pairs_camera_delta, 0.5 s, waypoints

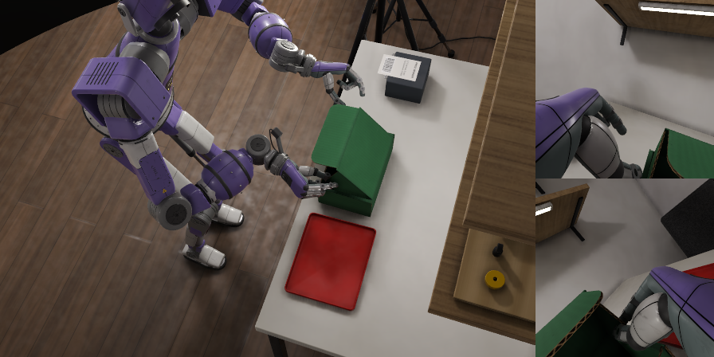R 172 12 1740, 99 7 14, 2 81 -59, 0, tips 17 39 124, 17 53 126, 6 45 62, -10 43 55. L 233 -224 1821, 51 84 15, -86 49 15, 29, tips 15 -17 124, 15 -77 125, 7 -43 73, -10 -40 66. Base. Camera 1654, -9 -49 -87

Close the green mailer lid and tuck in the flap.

R: position x=+1 y=+0 z=+3 rotation rx=+0.0 ry=-0.5 rz=-0.1 grip=+1 thumb thumb_x=-3 thumb_y=+13 thumb_z=-5 index index_x=+3 index_y=-17 index_z=-7 middle middle_x=+0 middle_y=+0 middle_z=+0 ring ring_x=+0 ring_y=+0 ring_z=+0 | L: position x=+4 y=-9 z=-50 rotation rx=+17.1 ry=+2.9 rz=+12.1 grip=+1 thumb thumb_x=+0 thumb_y=+0 thumb_z=+0 index index_x=+0 index_y=+0 index_z=+0 middle middle_x=+0 middle_y=+0 middle_z=+0 ring ring_x=+0 ring_y=-1 ring_z=+0 | base forward=+0 left=+0 turn_left=+0.0
